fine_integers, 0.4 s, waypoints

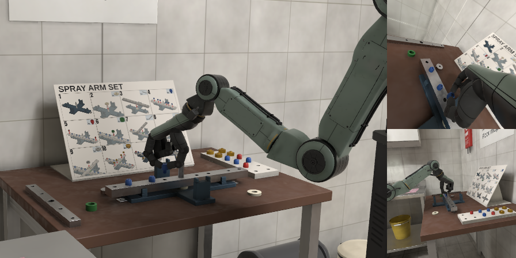R 479 435 71, 0 0 -100, 57 82 0, 4, tips 22 40 128, 25 71 130, 8 54 76, -14 51 67. Base. Camera -1057 664 487, 96 -19 -19, -19 -98 3
47877,43518,7085,9469,29942,-43,371,2228,3959,12808,2483,7072,13034,808,5407,7599,-1364,5144,6714,0,0,0

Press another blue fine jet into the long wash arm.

47968,43485,6178,9460,29944,-2,0,2384,4844,12479,2572,6183,12574,810,5367,7621,-1362,5148,6706,-1,-1,1
